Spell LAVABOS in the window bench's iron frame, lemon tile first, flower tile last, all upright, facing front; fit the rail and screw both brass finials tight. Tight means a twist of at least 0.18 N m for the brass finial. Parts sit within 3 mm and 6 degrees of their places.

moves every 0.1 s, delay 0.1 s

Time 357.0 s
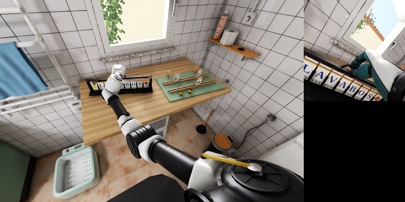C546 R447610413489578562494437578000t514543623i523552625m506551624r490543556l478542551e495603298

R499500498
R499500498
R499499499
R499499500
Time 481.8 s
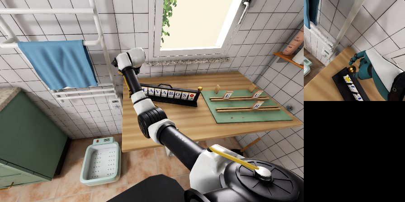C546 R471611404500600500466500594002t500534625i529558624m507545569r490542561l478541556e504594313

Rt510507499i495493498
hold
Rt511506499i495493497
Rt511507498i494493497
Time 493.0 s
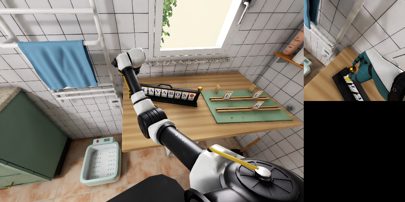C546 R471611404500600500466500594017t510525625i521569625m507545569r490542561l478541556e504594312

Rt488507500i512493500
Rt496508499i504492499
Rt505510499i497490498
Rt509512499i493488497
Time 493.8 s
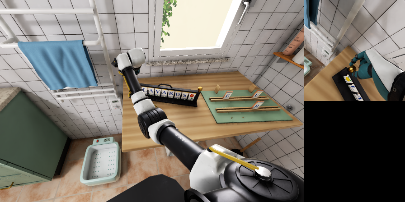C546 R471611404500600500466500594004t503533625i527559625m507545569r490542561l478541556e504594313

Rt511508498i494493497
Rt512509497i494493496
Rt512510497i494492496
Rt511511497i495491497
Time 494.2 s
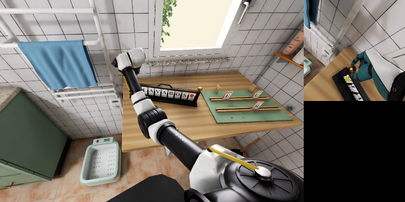C546 R471611404500600500466500594010t509529625i520563625m507545569r490542561l478541556e504594312

Rt510512497
Rt503500499i497501500
Rt502497499i499503500
Rt501496500i499505500
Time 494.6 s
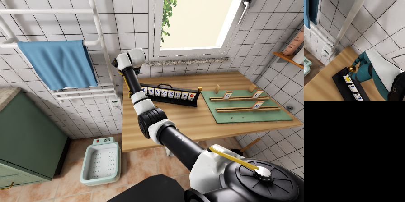C546 R471611404500600500466500594013t515527625i515566625m507545569r490542561l478541556e504594312

Rt498497500i503503500
Rt491500500i508500500
Rt486504500i513496500
Rt486507500i513493500
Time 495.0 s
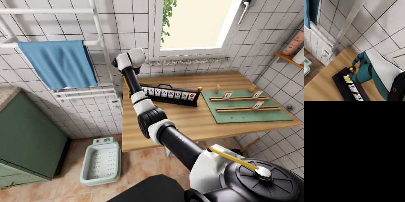C546 R471611404500600500466500594015t507526625i524567625m507545569r490542561l478541556e504594312

Rt492508500i507493500
Rt501510500i500491499
Rt508512499i495489497
Rt510511499i494489497
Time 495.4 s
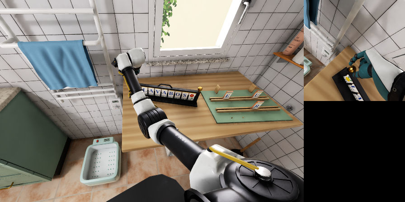C546 R471611404501600500466500594002t501535625i529558625m507545569r490542561l478541556e504594313

Rt510507499i495493497
Rt510506499i495493497
Rt510506499i494493497
Rt511507498i494493497
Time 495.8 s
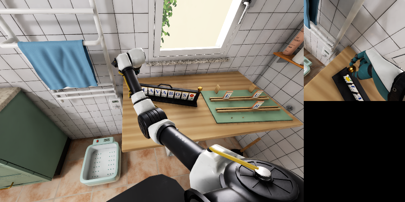C546 R471611404500600500466500594004t503533625i527560625m507545569r490542561l478541556e504594312

Rt512508498i494493497
Rt512509497i494492497
Rt512510497i495491497
Ri495490497
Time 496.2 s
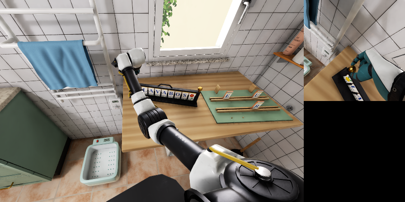C546 R471611404500600500466500594010t510529625i519563625m507545569r490542561l478541556e504594312

Rt509512497
Rt503499500i497503500
Rt502496499i500505499
Rt499496499i501505499
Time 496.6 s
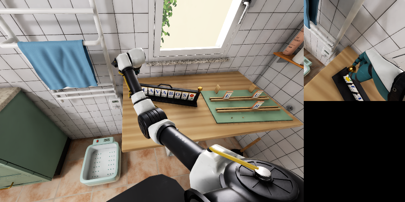C546 R471611404500600500466500594014t515527625i515566625m507545569r490542561l478541556e504594312

Rt494498500i506502500
Rt488502500i512498500
Rt486507500i514494500
Rt490508500i510492500
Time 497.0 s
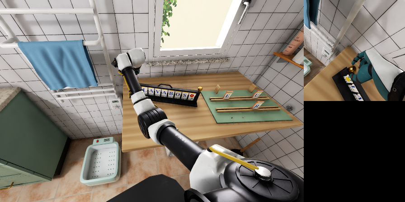C546 R471611404500600500466500594014t504527625i527566625m507545569r490542561l478541556e504594312

Rt497509500i502492500
Rt505511499i496490498
Rt509512499i494489497
Rt510507500i495492498
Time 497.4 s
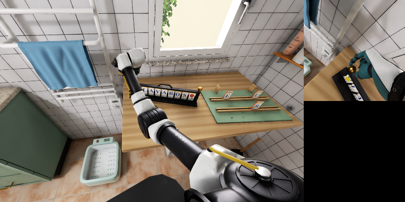C546 R471611404501600500466500594001t501535624i529558625m507545569r490542561l478541556e504594313

Rt510506500
Rt510506499i495493497
Rt510507498i494493497
Rt511508497i493493496
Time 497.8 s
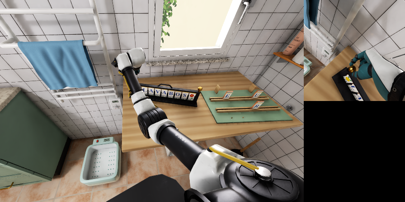C546 R471611404500600500466500594006t504532625i526560625m507545569r490542561l478541556e504594313

Rt512509497i494492496
Rt511510497i494492496
Rt510511497
Rt509512497i497490497
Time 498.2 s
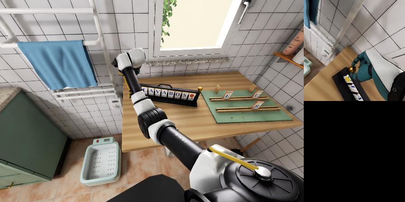C546 R471611404500600500466500594011t512529625i518564625m507545569r490542561l478541556e504594312

Rt503499499i497501500
Rt502496499i499504500
Rt501496500i500505500
Rt497497500i504503500
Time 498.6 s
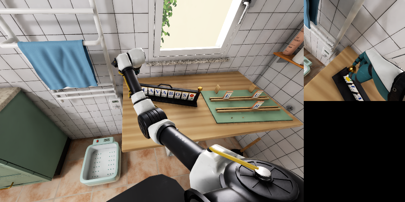C546 R471611404500600500466500594016t515526624i515568625m507545569r490542561l478541556e504594312

R500499499t490501500i509500500
Rt485505500i513495500
Rt486508500i512493500
Rt494508500i506492500
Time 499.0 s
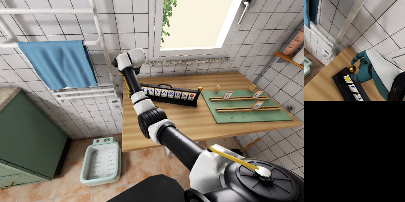C546 R471611404500600500466500594011t501528625i529565625m507545569r490542561l478541556e504594312

Rt503510500i499491499
Rt509512499i494489497
Rt510508500
Rt510507499
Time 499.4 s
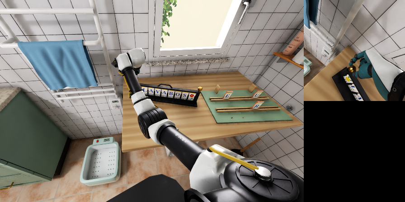C546 R471611404500600500466500594002t501535625i528558625m507545569r490542561l478541556e504594313

Rt510506499i495493497
Rt510506498i494493497
Rt511507498i493493497
Rt512508498i494493497
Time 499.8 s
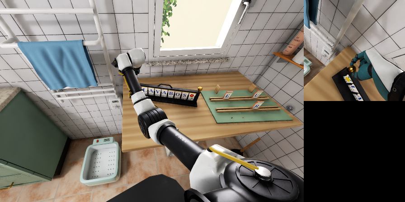C546 R471611404500600500466500594007t505531625i524561625m507545569r490542561l478541556e504594312

Rt512510498i494492497
Rt511511497i495491497
Rt510512497
Rt505500499i497501499
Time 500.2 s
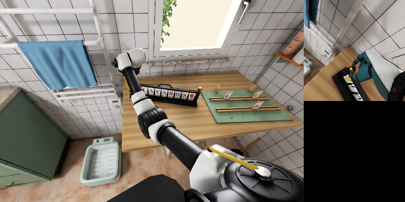C546 R471611404500600500466500594011t512529625i516564625m507545569r490542561l478541556e504594312

Rt503498500i499503500
Rt502496500i499505500
Rt500497500i502504500
Rt493499500i507501500
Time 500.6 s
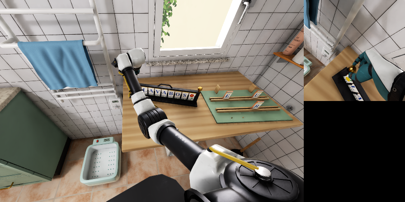C546 R471611404500600500466500594017t515525625i516569625m507545569r490542561l478541556e504594312

Rt487503500i512497500
Rt485507500i513493500
Rt491508499i509492499
Rt500510499i502491499
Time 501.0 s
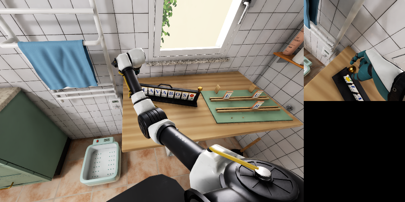C546 R471611404500600500466500594009t499530625i531563625m507545569r490542561l478541556e504594312

Rt507511499i496490498
Rt509511499i493489497
Rt510507500i495493498
Ri495493498
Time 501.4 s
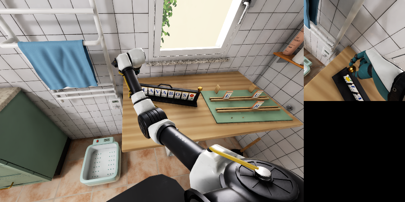C546 R471611404500600500466500594001t503535625i528558625m507545569r490542561l478541556e504594313

Rt510506499i495494498
Rt510505498i494494497
Rt511506497i494493496
Rt511508497i494492496
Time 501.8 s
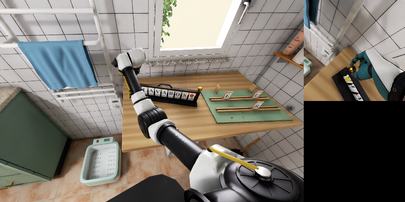C546 R471611404500600500466500594007t507532625i523561625m507545569r490542561l478541556e504594313

Rt510509497i495492497
Rt509510497i495491497
hold
Rt503499500i498502500
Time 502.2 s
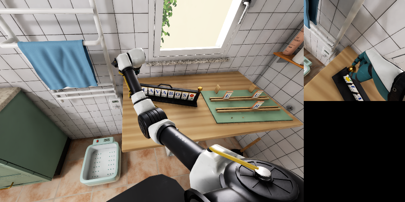C546 R471611404500600500466500594011t514529625i516564625m507545569r490542561l478541556e504594312

Rt501496500i499505500
Rt500496500i500505500
Rt495498500i505503500
Rt489502500i511499500
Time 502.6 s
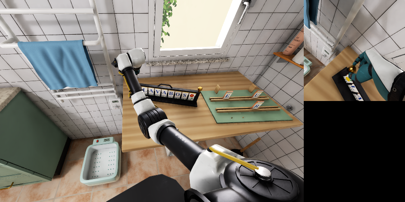C546 R471611404500600500466500594017t514525625i517569625m507545569r490542561l478541556e504594313

Rt485506500i514494500
Rt488507500i511493500
Rt496508499i504492499
Rt504511499i497490498
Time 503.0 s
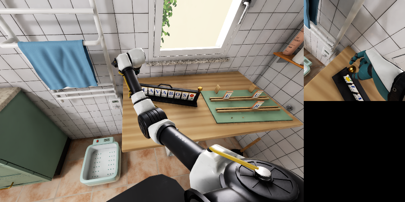C546 R471611404500600500466500594007t499531625i531562625m507545569r490542561l478541556e504594312

Rt509512498i494488497
Rt510507500i494492498
Rt510506500
Rt510506499i495493497
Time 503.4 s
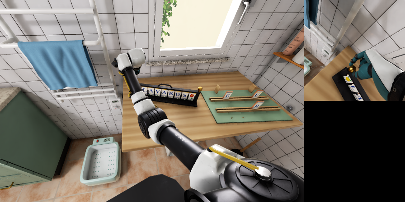C546 R471611404500600500466500594003t502534625i527559625m507545569r490542561l478541556e504594313

Rt511507498i495493497
Rt511508498i494493497
Rt512509498i494493497
Rt512510497i494492497
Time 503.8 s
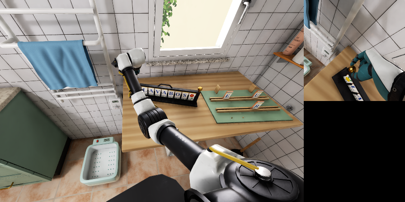C546 R471611404500600500466500594008t506530625i522562625m507545569r490542561l478541556e504594312

Rt511511497i495491497
Rt510512497
Rt504500500i497501500
Rt503498500i499504500
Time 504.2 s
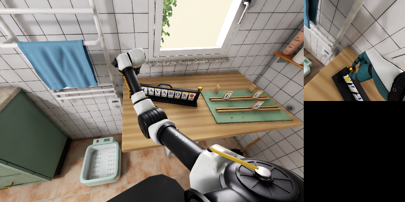C546 R471611404500600500466500594012t514528625i516564625m507545569r490542561l478541556e504594312

Rt501496499i499505499
Rt498497499i502503499
Rt491500500i508500500
Rt486504500i513496500
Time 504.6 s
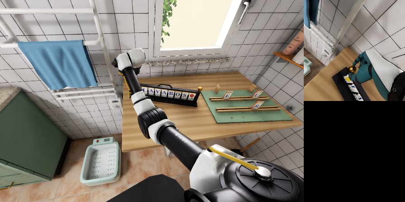C546 R471611404500600500466500594017t511525625i518568625m507545569r490542561l478541556e504594312

Rt486507500i513493500
Rt493508500i508493500
Rt501510499i500491499
Rt508512499i495489498
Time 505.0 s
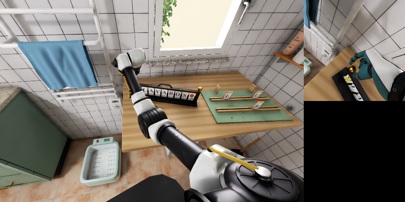C546 R471611404500600500466500594004t499533625i531560625m507545569r490542561l478541556e504594312

Rt509511499i493489497
Rt510506500i495493498
Ri495493497
Rt511506499i495493497
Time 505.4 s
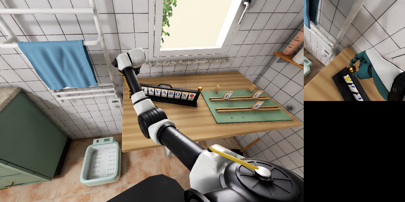C546 R471611404500600500466500594003t502534625i527559625m507545569r490542561l478541556e504594313

Rt511507498i494493497
Rt512508497i494493496
Rt512509497i494492496
Rt512510497i495491497
